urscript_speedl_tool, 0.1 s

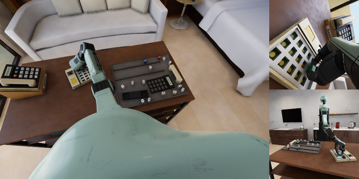R -433 727 610, -18 87 45, -85 10 -52, 8, tips 20 36 148, 21 72 150, 8 54 76, -13 52 68. Base. Head -20 60. Camera 1567, 0 87 49, 100 0 0

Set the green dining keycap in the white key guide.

speedl(in_tool([-0.009, 0.002, 0.007, -0.19, 0.25, 0.07]), a=5)
rq_move(255)
set_thumb([0.000, 0.000, 0.000])
set_index([0.000, 0.000, 0.000])
set_middle([0.000, 0.000, 0.000])
set_ring([0.000, 0.000, 0.000])
set_base([0.000, 0.000, 0.00])
set_head([0.00, 0.00])
